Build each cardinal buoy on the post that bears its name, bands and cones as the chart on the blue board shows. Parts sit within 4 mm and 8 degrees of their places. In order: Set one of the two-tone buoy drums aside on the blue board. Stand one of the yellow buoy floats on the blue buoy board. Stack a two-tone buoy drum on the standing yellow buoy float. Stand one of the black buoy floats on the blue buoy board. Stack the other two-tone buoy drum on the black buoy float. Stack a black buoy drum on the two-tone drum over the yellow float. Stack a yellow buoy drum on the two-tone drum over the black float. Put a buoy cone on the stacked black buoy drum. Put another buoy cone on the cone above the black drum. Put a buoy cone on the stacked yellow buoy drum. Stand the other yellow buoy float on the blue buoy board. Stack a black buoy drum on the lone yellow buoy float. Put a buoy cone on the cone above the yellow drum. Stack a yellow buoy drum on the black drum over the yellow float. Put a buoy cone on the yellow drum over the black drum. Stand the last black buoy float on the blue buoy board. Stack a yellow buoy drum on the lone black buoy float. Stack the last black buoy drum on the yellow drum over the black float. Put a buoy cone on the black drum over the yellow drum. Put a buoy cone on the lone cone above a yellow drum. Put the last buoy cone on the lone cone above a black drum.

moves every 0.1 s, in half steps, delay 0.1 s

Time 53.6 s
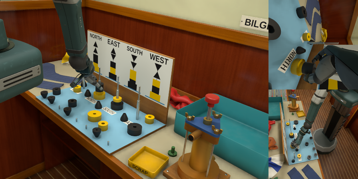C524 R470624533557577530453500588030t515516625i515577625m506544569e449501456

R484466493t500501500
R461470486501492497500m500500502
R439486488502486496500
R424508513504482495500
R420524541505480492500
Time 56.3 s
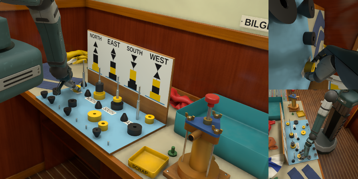C524 R442635547553571546434500575019t516523624i515571625m506544572e433519458

R513458487502502499500m500500497
R532444469500506500500m500500497
R552438450500510500500
R564436440500512500500m500500497
R568438435500512500500
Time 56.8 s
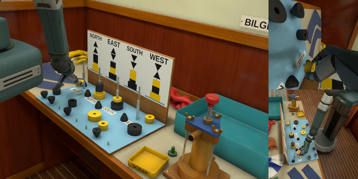C524 R448624541555570545437500577019t515523625i515571625m506544568e437505458

R570438434500514500500m500500497
R572438433500514500500
R573440435499514498500
R575440434497516499500m500501498
R577440435498516501500
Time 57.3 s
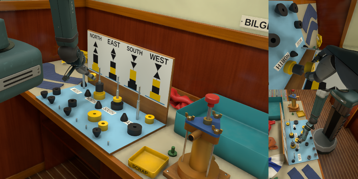C524 R465607524560570539446499584019t515523625i515571625m506544564e446484453

R580444440500518500500
R586454453500518500500
R590468471500518500500
R578486490500514500500
R559500504499510498500
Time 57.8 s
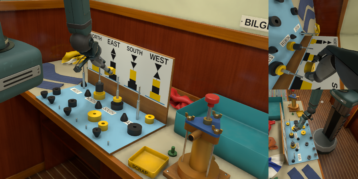C524 R485594510565571529460499592019t515523625i515571625m506545563e456471444

R532502506
hold
R502500499
hold
hold
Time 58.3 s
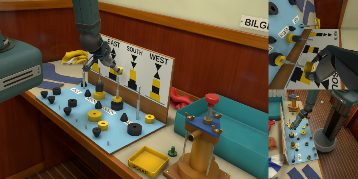C524 R493594511566570526464500593019t515523625i515571625m506545563e460472444

R501510497
R500520496501502502500
R501534497
R499544498
R500558500
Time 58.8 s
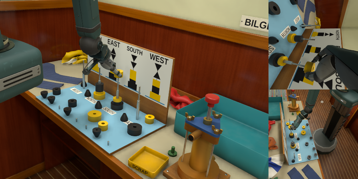C524 R493599510566571525465499594019t515523625i515571625m506545563e460475445

R500566500
R500558500
R498544501
R497542499
R497546499
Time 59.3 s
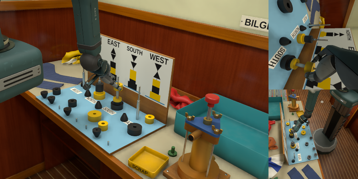C524 R493613510566571525465499594019t515523625i515571625m506545563e462488449

R500542500
R500534500t501509498i501491498
R500520500t500503500i500497500
R500510500t500499500i500501500
Rt500497500i500503500
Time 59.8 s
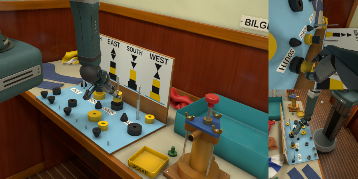C524 R493623510566571525465499594020t515523625i515571625m506545563e463497451

Rt500495500i500505500
Rt500493500i500506500m500499505
Rt500495500i500504500m500498507
Rt500498500i500501500m500499509
R500496500m500500506
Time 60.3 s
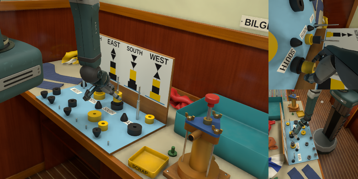C524 R493623510566571525465499594029t515516625i515578626m506543567e463498451

R500474500m500501504
R500446500m500501503
R500418500m500500502
R498402501498500501500
R490402511497500507500
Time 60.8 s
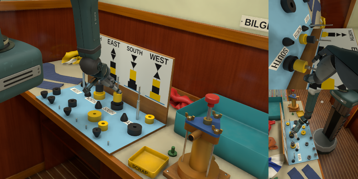C524 R493613510566571525465499594029t515516625i515577626m506544574e462488449

R481418523496502512500
R472448538492506521500
R465476547489510528500
R463496548489514532500
R465506542491518531500
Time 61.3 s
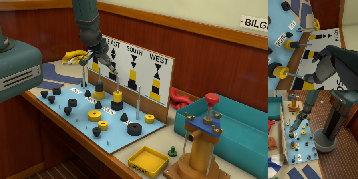C524 R487596517556581519469500595029t515516625i515577626m506543574e456472445

R471512536493520530500
R472514535494522529500
R476514533496524528500
R478512530498526527500
R479512527499526526500
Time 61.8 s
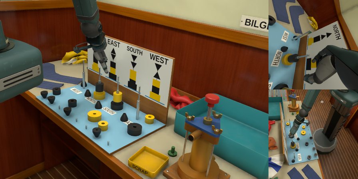C524 R479599527534594504487500599029t515516625i515577626m506543574e453476448

R481512526501526525500
R482512525501528525500
R483510522501528525500
R483510522503528524500
R483512522505528523500
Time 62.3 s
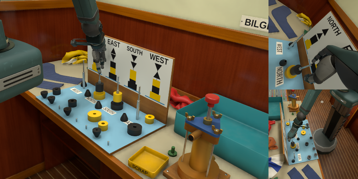C524 R473602533511599499513500599029t515516625i515577626m506543574e452482451

R485512521506528522500
R484512519508528521500
R484510519509528523500
R481512519511528522500
R482514520511528522500
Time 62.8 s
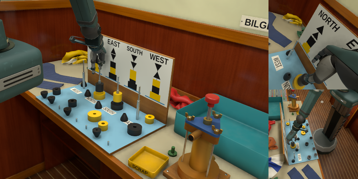C524 R468605539490599504538500593029t515516625i515577626m506543574e451487453

R482514520513528522500
R480516521513526522500
R477516523515524521500
R475518524518524522500
R472520527521524523500
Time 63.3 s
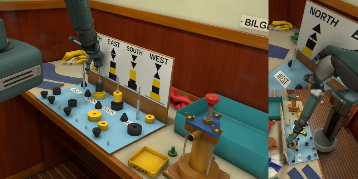C524 R462609545473594520559500580029t515516625i515577626m506543574e449493455

R469526530521522523500
R465532535522518522500
R462548537521514520500
R463560536520512518500
R475558524513506511500
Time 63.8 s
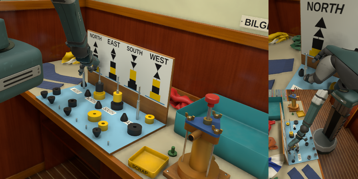C524 R452617555461582542573500568029t515516625i515577626m506543574e445507457

R487548510506502506500
R498528501
R502510499
hold
hold
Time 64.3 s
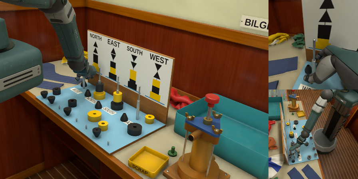C524 R449627558458577548575500566029t515516625i515577626m506543574e443520457

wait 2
R501514502
R502528503500500500500
R504534502
R504530502
R500524500
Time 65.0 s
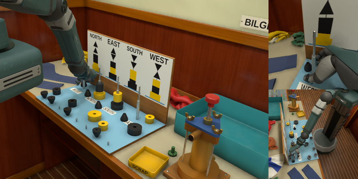C524 R449632559458577548575500566029t515516625i515577626m506543574e443526456

R499518498
R494510494
R488504491500498500500
R484500489
R484500489500498500500
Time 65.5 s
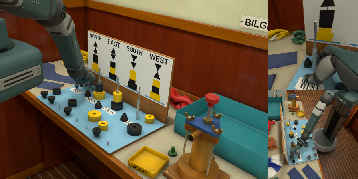C524 R447636558457577548575500566029t515516625i515577626m506543574e442530455

R485500490500498500500
R485500490
R491500494500498500500
hold
hold
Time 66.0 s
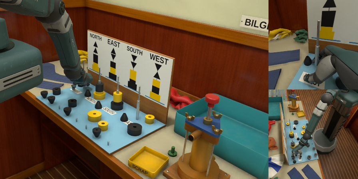C524 R444636555457577547574500568029t515516625i515577626m506543574e441528456

R500474500
R500446500
R500416500
R499402498500500500500
R498392501
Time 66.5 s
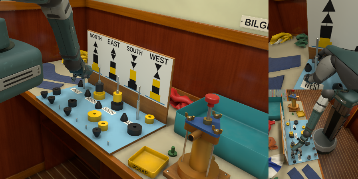C524 R444623555457577548574500567029t515516625i515577626m506543574e441516458

R499394503497498499500
R501404506493494492500
R502422508487488487500
R502444511484482482500
R503462512482480478500
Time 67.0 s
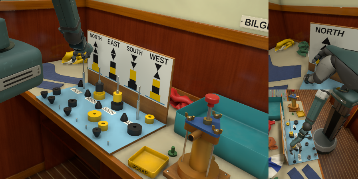C524 R445599556460582541570499572029t515516625i515577626m506543574e441492456

R502476511482478478500
R501484509484476477500
R501490509487474478500
R501492509488474477500
R500494507489474478500
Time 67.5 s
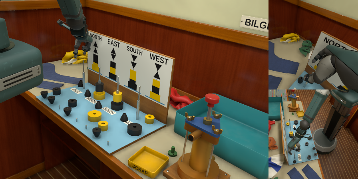C524 R446594558471594520552497585029t515516625i515577626m506543574e441489455

R500496507489472478500
R500496507491472477500
R499496505494472478500
R499498505495472477500
R500500504495472477500
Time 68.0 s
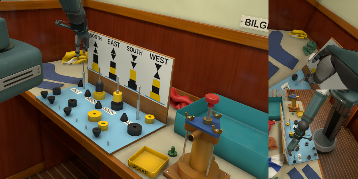C524 R447593559488599507528496596029t515516625i515577626m506543574e440491456

R499500503498472478500
R498500504498472478500
R498500504500470477500
R499502503500470477500
R499502503503472477500
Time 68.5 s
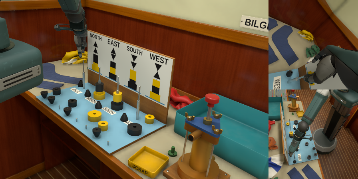C524 R447594560508600505500495600029t515516625i515577626m506543574e439493456

R498502501503472477500
R498504501504472476500
R499504503507474477500
R500508500507474477500
R500510500509474476500
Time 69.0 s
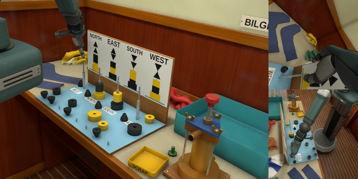C524 R448594561527595513474494596029t515516625i515577626m506543574e438493456

R501512502509476476500
R501518502511476475500
R503526501512478474500
R503540501513480476500
R503564501512484481500
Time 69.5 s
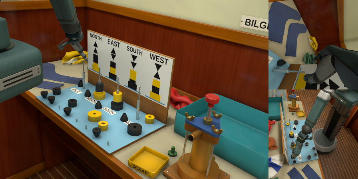C524 R449599562544585530452494588029t515516625i515577626m506543574e437495457

R502586503510488485500
R501596502
R500594500
R499574498
R499552498
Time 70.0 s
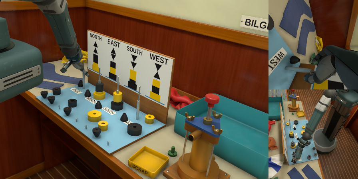C524 R449621563549579537446494584029t515516625i515577626m506543574e437515458

R500528500
hold
hold
hold
R500514500502500499500
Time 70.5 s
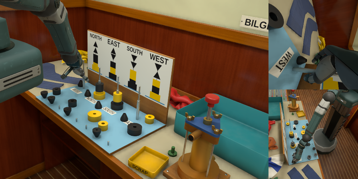C524 R449626563549579537446494584029t515516625i515577626m506543574e437523457

R500528500
R500534500
R500530500
R501526497
R499518494
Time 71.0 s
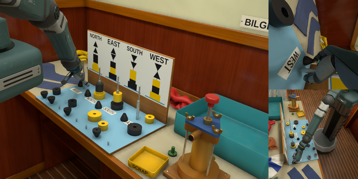C524 R449633563549579538446493584029t515516625i515577626m506543574e437531455

R497508490
R495502484
R494500483
R494500483500500500500
R496500481
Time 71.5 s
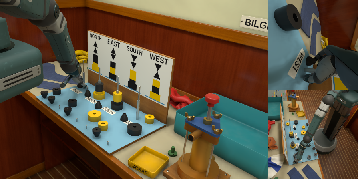C524 R448635559549579538446493584029t515516625i515577626m506543574e437530456

R496498481
R495500480500498500500
R494500483
R496500481
R497500483
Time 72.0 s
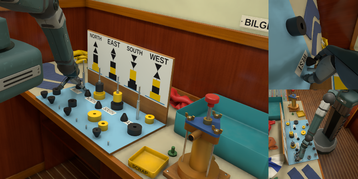C524 R447635555548578539445493583029t515516625i515577626m506543574e436525457

R498500489
hold
hold
R500500500
R500496500
R498482501498502504500
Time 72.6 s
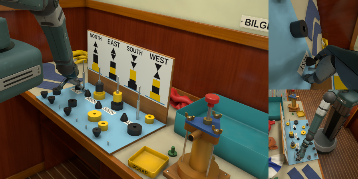C524 R446635553548579539445493583029t515516625i515577626m506543574e436523457

R497470502494504506500t500501500i500499500
R496470505489508513500t501506499i501495499m500500499
R495478508485514518500t500501500i500499500m499500500
R495484508485518521500t500505499i500495499m500500499
R495488508486520523500t499500500i500501500m500500501
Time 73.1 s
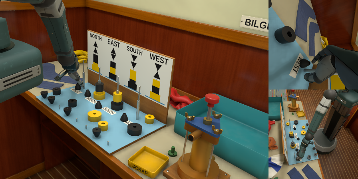C524 R445629554542586528452494588025t515519624i515575625m506543574e436517458

R495490508486520523500t500501500i500499500
R495492508487522522500t500499500i500501500m500500501
R497492507487522522500
R496492505489524521500
R494492506492524521500
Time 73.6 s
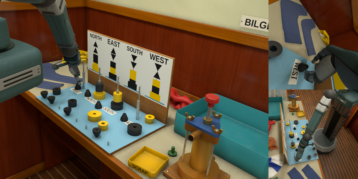C524 R443627555527596510471498596024t515520624i515574625m506543575e436517458

R494494506493522519500
R498496504496514512500
hold
hold
R499518498
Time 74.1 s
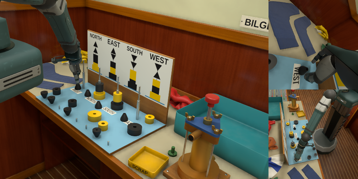C524 R442626555517598503484500599024t515519624i515574625m506543575e437518458

R499538498498500501500
R500544500
R500536500t500505500i500497500
R500522500
R500510500i500497500
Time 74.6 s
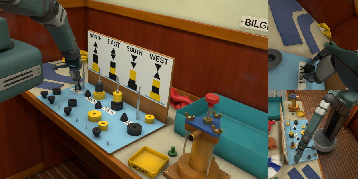C524 R442635555517599502485501599022t515521624i515573625m506543575e436528456

R500504500t500504500i500497500
Ri500497500
Rt500504500i500497500
Rt500504500i499497500
Rt501500500i500501500
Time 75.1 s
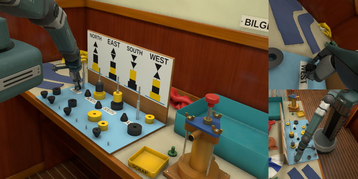C524 R442636555517599502485500599016t515526624i515570625m506543575e436530456

Rt501504499i501497499m500500499
Rt501506499i501495499m500500497
hold
R499500498m500500497
R499500487i500495499m500500497
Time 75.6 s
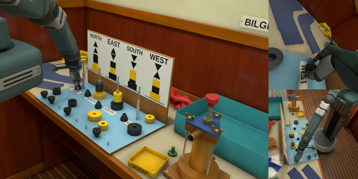C524 R442636555517599502485500599014t515527624i516569625m506543572e436530456

R500500472502500499500t500506499i500494499m500500497
R500500458m500500497
R500500453m500500497
R497498453
R494498455t501505499m500500497
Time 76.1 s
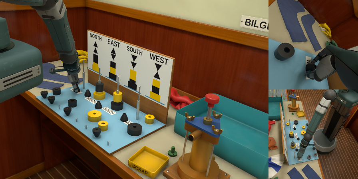C524 R442636546517598503484499599014t514528624i515569625m506543567e437519458

R491500461
R491502470498498501500i501495499
R494502483t500502500i500498500m500500501
R499504494t500499500i500501500
R500504500500500500500t500497500i500503500
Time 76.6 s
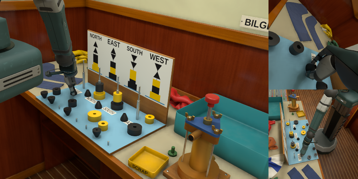C524 R440636538517598503484500599014t514527625i515569625m506543566e436511458

Rt500495500i500505500m500500501
Rt500491500i500506500m500500504
Rt501490500i500504500m500500506
Rt501490500i501500500m500500506
R501498497t501492500i500499500
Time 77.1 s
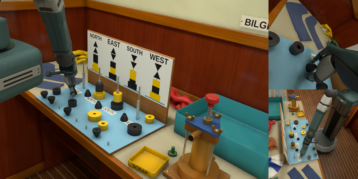C524 R440636539517598503484500599023t514521624i515576625m506543571e436511458

R502478499t501494500m500500502
R505456501498502501500t501499500
R519454500498512508500t501508500i501496500m500500499
R532468499499524514500t500504500i500499500m500500501
R538482501499530517500t500504500i500497500m500501500
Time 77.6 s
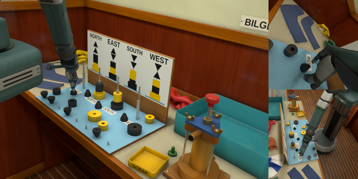C524 R442628538514599502490500599024t516519624i515573625m506543573e437505458

R537492499500532519500t499499500i499502500m500500501
R534494498500532519500
R533498496501532518500i500502500
R536500497504532519500
R536502497504532519500
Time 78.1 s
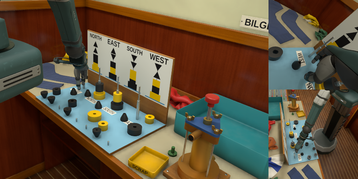C524 R451626538497600501519500598025t515519624i515574625m506543574e442503457

R537500496505530516500
R535500495504526514500
R524500497502516508500
hold
hold
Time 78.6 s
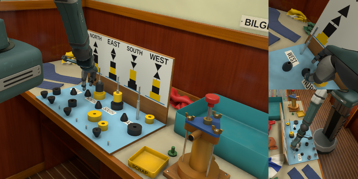C524 R458627537485599506539501592025t515519624i515574625m506543574e447503456

hold
R502518499502500499500
R502538499
R500544500
R500536500t500505500i500496500
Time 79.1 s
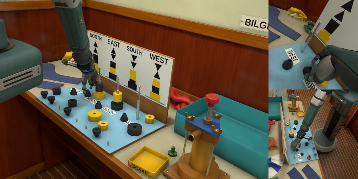C524 R458632537486599506539500592025t515519624i515574625m506543574e448507457

R500522500
R502512499i500496500
Rt500504500i500496500
Ri500496500
Rt500504500i500496500
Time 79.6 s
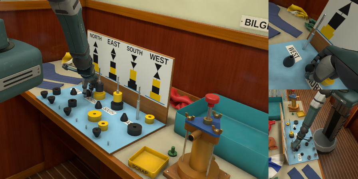C524 R458636537486599506539500592017t515524624i515569625m506543574e448512457

Rt500504500i500496500
Rt500505500i500495500
Rt500503499i500498499
Rt500507498i501495498m500500498
Rm500500497
